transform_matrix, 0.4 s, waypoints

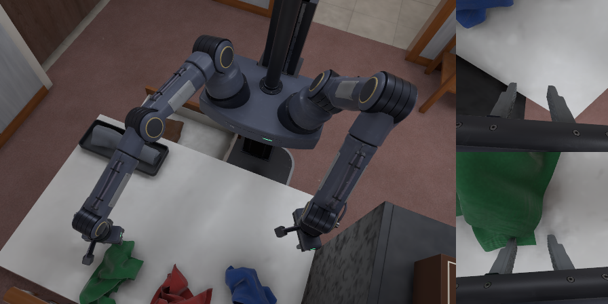R 690 -308 822, 0 0 -100, 29 -96 0, 44. L 484 255 952, 0 0 -100, -87 -50 0, 44. Base. Camera 800 98 1940, -45 -13 -88, -36 93 5
right matrix: 0.958 0.287 -0.003 0.690 0.287 -0.958 0.003 -0.308 -0.002 -0.003 -1.000 0.822; gripper: 0.044
left matrix: 0.497 -0.868 -0.004 0.484 -0.868 -0.497 0.001 0.255 -0.003 0.003 -1.000 0.952; gripper: 0.044
base: 0.000 0.000 0.000

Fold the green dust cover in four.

right matrix: 0.958 0.287 -0.001 0.691 0.287 -0.958 0.002 -0.307 -0.001 -0.002 -1.000 0.812
left matrix: 0.497 -0.868 -0.004 0.484 -0.868 -0.497 0.001 0.255 -0.002 0.003 -1.000 0.952
